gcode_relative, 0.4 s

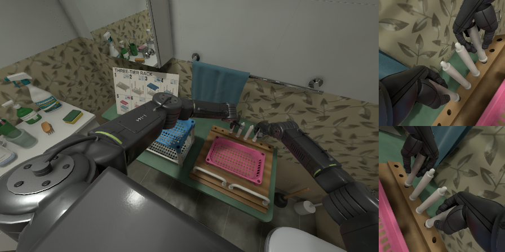R 665 -85 94, 0 0 -100, 89 45 0, 10, tips 13 28 104, 20 49 105, 4 51 105, -8 33 52, -17 33 47. L 660 50 95, 0 0 -100, -97 22 0, 10, tips 13 -27 104, 20 -50 105, 5 -50 104, -8 -34 52, -17 -33 47. Base. Head 28 52. Camera 123 36 708, 54 29 -79, 47 -88 0

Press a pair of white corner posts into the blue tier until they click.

T1 G91 G1 X-1.3 Y2.4 Z90.0 A0.2 B0.0 C0.2 S0.0
T1 M100 (thumb) 0.2 5.0 -3.0
T1 M100 (index) -0.2 -2.3 -0.5
T1 M100 (middle) -0.2 -3.1 -1.5
T1 M100 (ring) 0.2 -0.1 -2.5
T1 M100 (little) -0.6 -0.2 -2.2
T2 G91 G1 X-1.7 Y3.7 Z90.1 A0.0 B0.0 C0.0 S0.0
T2 M100 (thumb) 0.9 -6.3 -4.5
T2 M100 (index) -0.8 3.3 -1.8
T2 M100 (middle) -0.3 3.5 -1.6
T2 M100 (ring) 0.1 0.0 -2.3
T2 M100 (little) -0.4 -0.3 -2.2
